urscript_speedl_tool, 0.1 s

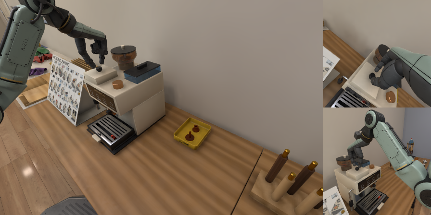R -275 235 642, 2 100 3, 59 -4 80, 12, tips 19 32 149, 21 73 150, 8 54 75, -13 52 67. Camera 1309, -3 60 80, 100 6 0

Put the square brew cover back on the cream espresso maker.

speedl(in_tool([-0.106, -0.004, -0.167, 0.08, 0.00, 0.18]), a=5)
rq_move(204)
set_thumb([-0.001, -0.042, 0.000])
set_index([-0.010, 0.059, -0.003])
set_middle([0.000, 0.000, 0.010])
set_ring([0.000, -0.020, 0.040])
